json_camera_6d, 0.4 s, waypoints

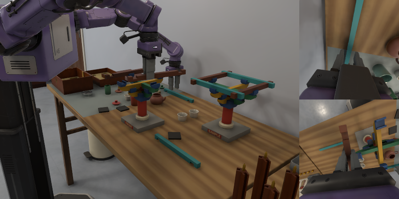R -3 -89 914, 0 93 36, -45 -32 84, 15. L 139 -72 1443, 0 93 36, -81 21 -54, 33. Base. Camera 1304, 0 -93 -36
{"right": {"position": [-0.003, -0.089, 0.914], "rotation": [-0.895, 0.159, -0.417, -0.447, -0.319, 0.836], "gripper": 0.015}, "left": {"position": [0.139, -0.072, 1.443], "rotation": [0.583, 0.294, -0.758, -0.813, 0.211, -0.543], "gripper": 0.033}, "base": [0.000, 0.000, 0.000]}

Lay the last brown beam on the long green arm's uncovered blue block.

{"right": {"position": [-0.009, -0.077, 0.942], "rotation": [-0.819, 0.209, -0.534, -0.574, -0.298, 0.763], "gripper": 0.008}, "left": {"position": [0.139, -0.072, 1.443], "rotation": [0.582, 0.294, -0.758, -0.813, 0.211, -0.542], "gripper": 0.033}, "base": [0.000, 0.000, 0.000]}
